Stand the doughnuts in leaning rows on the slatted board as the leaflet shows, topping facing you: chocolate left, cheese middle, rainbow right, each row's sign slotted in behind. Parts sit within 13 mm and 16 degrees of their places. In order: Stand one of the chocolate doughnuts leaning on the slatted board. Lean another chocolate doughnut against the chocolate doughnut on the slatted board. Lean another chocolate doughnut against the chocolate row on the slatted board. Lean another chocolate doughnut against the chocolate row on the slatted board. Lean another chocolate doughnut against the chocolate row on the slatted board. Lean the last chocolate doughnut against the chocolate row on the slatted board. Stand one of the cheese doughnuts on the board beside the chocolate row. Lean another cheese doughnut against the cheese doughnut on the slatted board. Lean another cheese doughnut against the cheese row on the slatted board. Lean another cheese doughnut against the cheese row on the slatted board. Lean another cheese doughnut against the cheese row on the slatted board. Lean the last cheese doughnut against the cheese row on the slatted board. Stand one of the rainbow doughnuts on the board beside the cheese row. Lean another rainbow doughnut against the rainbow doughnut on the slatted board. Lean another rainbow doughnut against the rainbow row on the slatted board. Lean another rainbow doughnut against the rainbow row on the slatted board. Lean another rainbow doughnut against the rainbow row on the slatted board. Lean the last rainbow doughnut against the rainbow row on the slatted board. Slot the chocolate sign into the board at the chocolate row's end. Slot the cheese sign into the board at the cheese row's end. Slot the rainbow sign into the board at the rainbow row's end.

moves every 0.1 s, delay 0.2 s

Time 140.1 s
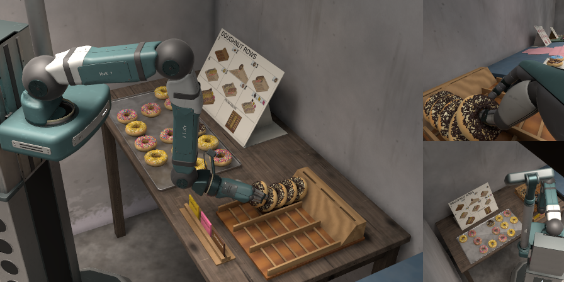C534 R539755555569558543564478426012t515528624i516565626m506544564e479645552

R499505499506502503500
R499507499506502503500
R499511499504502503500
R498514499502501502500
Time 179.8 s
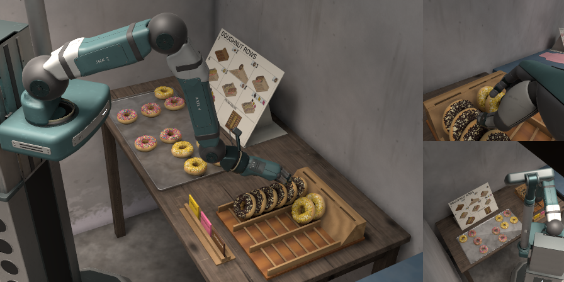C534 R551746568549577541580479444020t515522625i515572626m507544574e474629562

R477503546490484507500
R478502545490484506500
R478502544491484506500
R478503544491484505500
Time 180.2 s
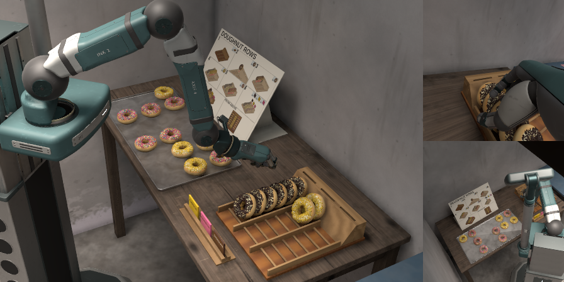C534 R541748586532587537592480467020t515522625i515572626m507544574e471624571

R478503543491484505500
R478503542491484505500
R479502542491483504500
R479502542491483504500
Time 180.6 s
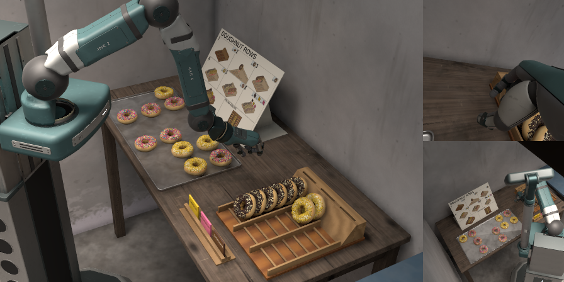C534 R530749605516594529599485494020t515522625i515572626m507544574e468621581

R479502541491483504500
R479502540492484503500
R478502540492483503500
R478503540492483503500
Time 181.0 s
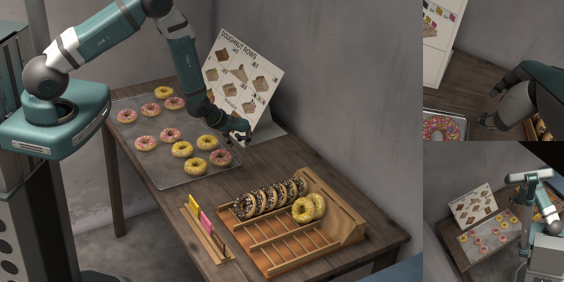C534 R521751621506598519598491519020t515522625i515572626m507544574e463619590

R479503540492483503500
R479503540492483502500
R479502539492483502500
R480502537493484502500
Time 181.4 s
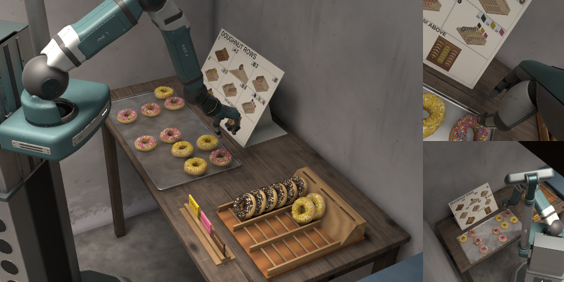C534 R513752635499600509591497540020t515522625i515572626m507544574e459619599

R483502530494487502500
R486502523496490501500
R492501513498495501500
R497500505
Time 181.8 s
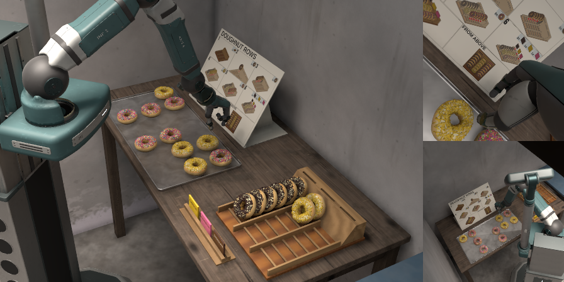C534 R506753647496600498581504559020t515522625i515572626m507544574e455620606

R499499501500500500500
hold
R499502501
R499512501
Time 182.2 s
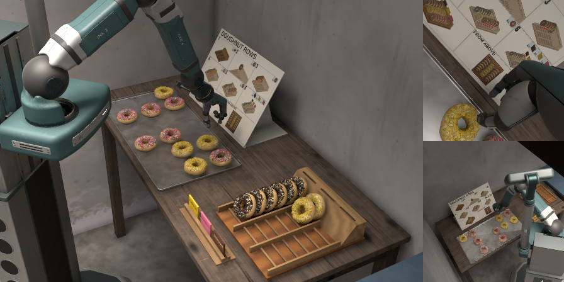C534 R505753650496600497579505561020t515522625i515572626m507544574e455620606

R499522500
R500531500
R500534501
R500530501
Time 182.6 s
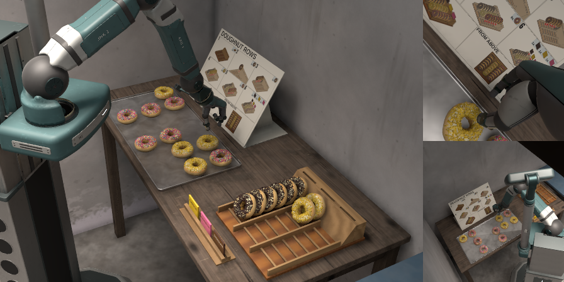C534 R505759650496600497579505561020t515522625i515572626m507544574e457627608

R500522500
R499511499
hold
hold
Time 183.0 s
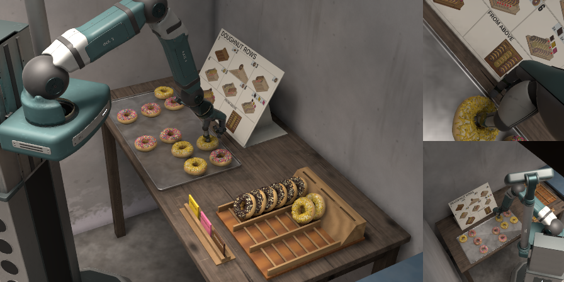C534 R505770650496600497579505561020t515522625i515572626m507544574e460635611

R500500500
Rt500506500i500493500
hold
Rt500506500i500492500
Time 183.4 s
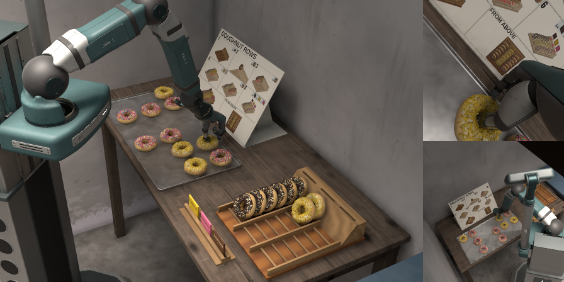C534 R505771650496600497579505561016t515525625i515569626m507544574e460635611

Rt500502499i500496499
Rt500506498i501492498m500500499
Rt501508498i502491497m500500497
R500498500t501509498i501492498
R500488499m500500497
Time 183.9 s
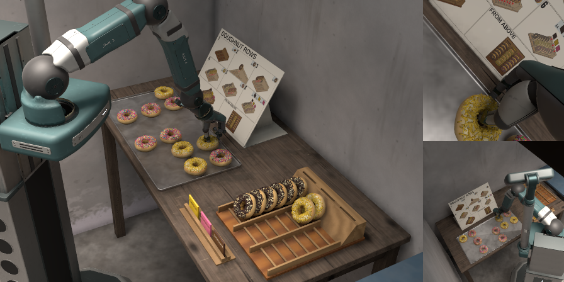C534 R504771650496600497579505561014t515526624i515566626m507544573e460635611

R501476496m500500497
R506466488502505499500m500500497
R511464479504510500500
R517470470506514500500m500500497
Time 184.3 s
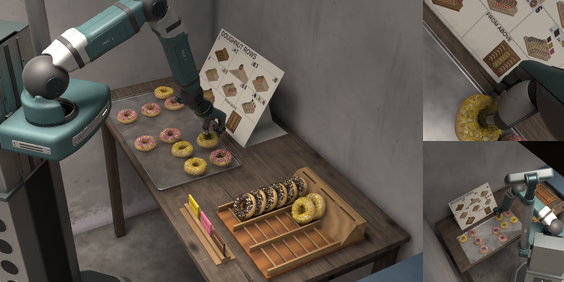C534 R505764649496600497580505560014t515526624i515566626m507544569e458628608

R519480465507516499500
R520487463508517499500
R520490462508517498500m500501498
R520492461508517498500
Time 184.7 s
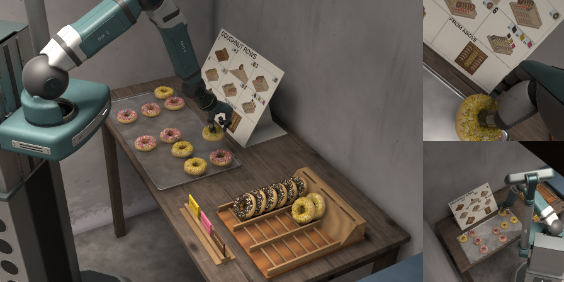C534 R513752635498600509592498540013t515527624i515566626m507544566e459620598

R521492461508517498500
R521492462508517498500
R520493461509517497500
R520493461509517497500
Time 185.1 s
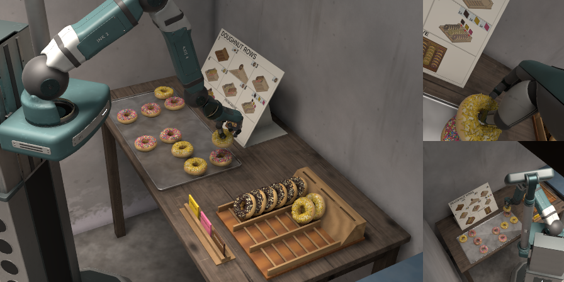C534 R521749621504598521598492516013t515527624i515566626m507545565e463618589

R521493460509516497500
R521493460508516497500
R520493459509516497500
R520492459509516496500
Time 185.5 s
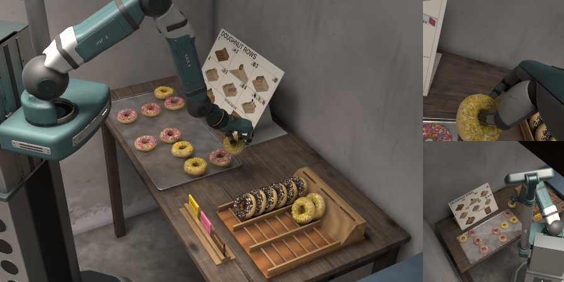C534 R530746605515594531599488491013t515527624i515565626m507545565e466618580

R520492458509516495500t500507499
R521493458509516495500t500506499i501494499m500500501
R521493458510516495500
R522492458510516495500t500505499i501495499m500499502
